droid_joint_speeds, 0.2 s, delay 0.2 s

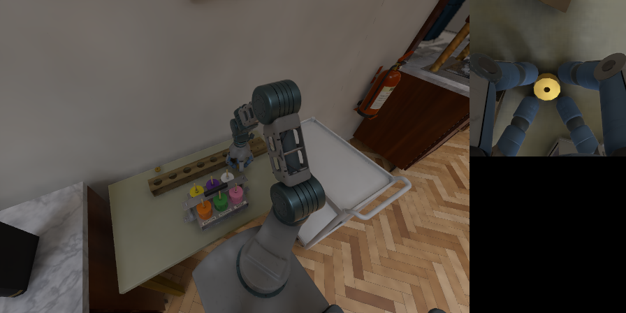R joints 63 -57 32 113 0 35 -162, 495 -180 21, -1 0 -100, -92 39 1, 35, tips 0 -27 157, 28 0 158, 0 27 157, -27 0 157. Torso joints 585. Base. Camera 8 125 754, 57 -32 -76, -49 -87 0

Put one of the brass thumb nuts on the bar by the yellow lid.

[0.00, 0.00, 0.03, -0.01, 0.00, -0.03, 0.00, 0.84, 0.000, 0.025, 0.000, -0.026, 0.000, 0.003, 0.000, -0.022, -0.001, 0.027, 0.000, -0.001, 0.000, 0.000, 0.000, 0.00]
